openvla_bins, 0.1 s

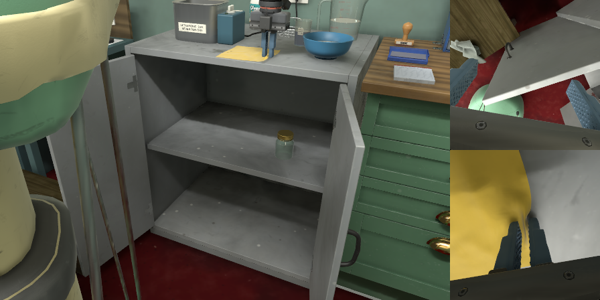R 133 -299 1140, 0 87 48, 90 21 -38, 11. L -514 -366 1107, 0 87 49, 94 -16 29, 110. Camera 1158, 0 -87 -49

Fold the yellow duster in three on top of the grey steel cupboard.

127 128 128 128 128 128 18 128 128 128 128 128 128 255
